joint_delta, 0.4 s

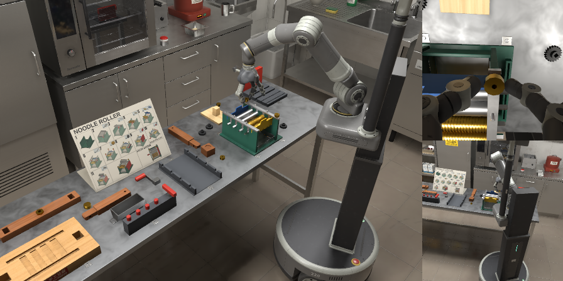R joints -41 37 -57 109 20 65 63, 568 -31 1023, 0 0 -100, -41 -91 0, 29, tips 0 -27 176, 30 102 172, 0 25 178, -30 103 172. Torso joints 816. Base. Camera 2 1775 2115, 32 -74 -59, -92 -40 1

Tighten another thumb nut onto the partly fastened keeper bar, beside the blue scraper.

R592437631501409450126501t500499500i500521486m500500500r500520486 B500500500
